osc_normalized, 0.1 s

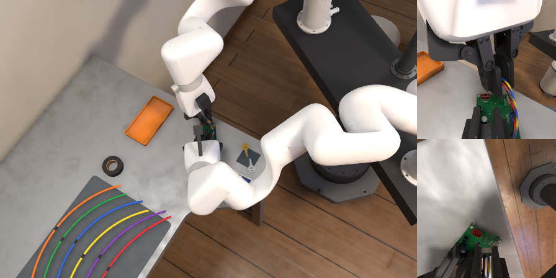R 610 -54 61, -7 25 -97, -97 -26 1, 11. L 641 -3 32, -30 -83 -47, -94 34 0, 14. Camera 720 508 1123, -8 -42 -91, -91 40 -10

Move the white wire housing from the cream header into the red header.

[0.020, -0.008, -0.004, 0.003, 0.005, -0.223, 1.00, 0.000, 0.000, 0.000, 0.000, 0.000, 0.000, 1.00]
